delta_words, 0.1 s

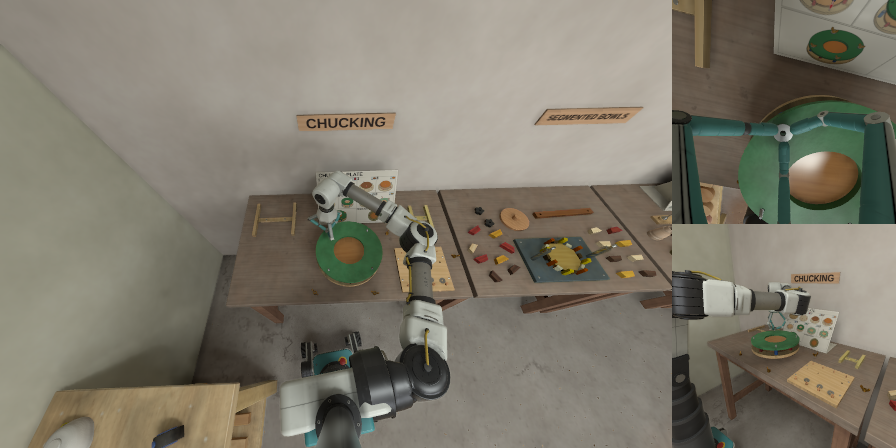R -40 920 521, 0 100 -1, 97 0 -25, 19, tips 0 -15 166, 14 8 167, -14 8 166. Base. Head -10 58. Camera 1007, 0 85 53, 100 0 0

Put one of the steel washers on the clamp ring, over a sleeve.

R down 6 close 15t500506497i493496496m507496496 B500500500 E500500
